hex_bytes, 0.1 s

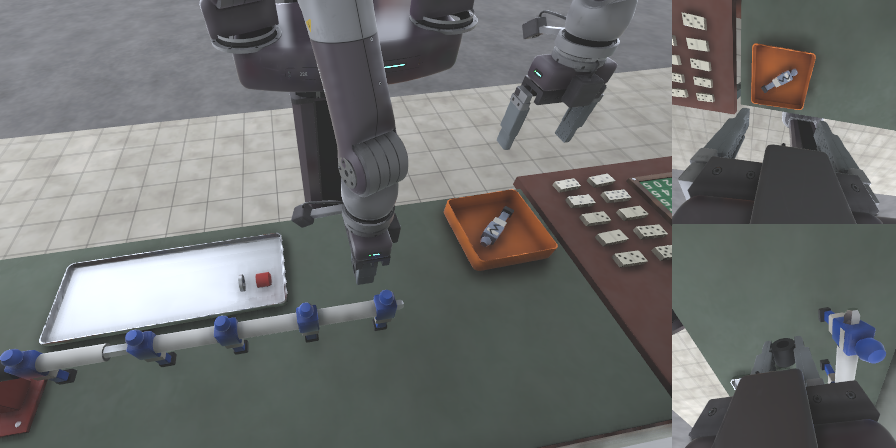R 35 473 287, -1 100 -1, 17 -1 -99, 29. L 320 336 451, 0 100 0, -99 0 -16, 94. Base. Camera 1390, -1 78 63, 100 2 0

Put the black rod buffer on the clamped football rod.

8FB8777E58027FF80DC01800800800800800800003800800800
